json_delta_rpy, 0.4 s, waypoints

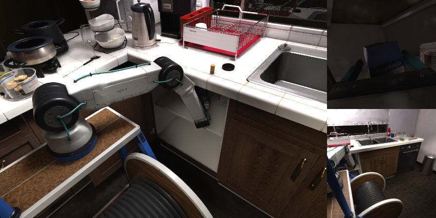R 179 -803 665, 65 -73 18, -75 -67 0, 110. Camera -404 108 1410, 55 -56 -63, -75 -66 -7

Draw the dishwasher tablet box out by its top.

{"arm": {"position": {"x": 3.1, "y": -1.8, "z": 0.1}, "rotation": {"roll": 0.1, "pitch": 0.1, "yaw": 0.4}}}
